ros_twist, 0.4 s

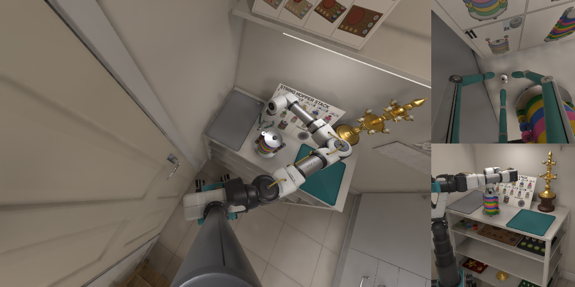R 465 -433 33, 0 0 -100, -99 -11 0, 46, tips 0 -29 199, 26 15 199, -25 14 200. Base. Camera 49 -20 1015, 33 -5 -94, -17 -99 -1

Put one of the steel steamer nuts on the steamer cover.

twist: {linear: {x: -0.001, y: 0.003, z: -0.019}, angular: {x: 0.00, y: 0.00, z: 0.00}}
gripper: {position: 0.046}
thumb: {thumb_x: 0.000, thumb_y: 0.000, thumb_z: 0.000}
index: {index_x: 0.000, index_y: 0.000, index_z: 0.000}
middle: {middle_x: 0.000, middle_y: 0.000, middle_z: 0.000}
cmd_vel: {linear: {x: 0.000, y: 0.000}, angular: {z: 0.000}}
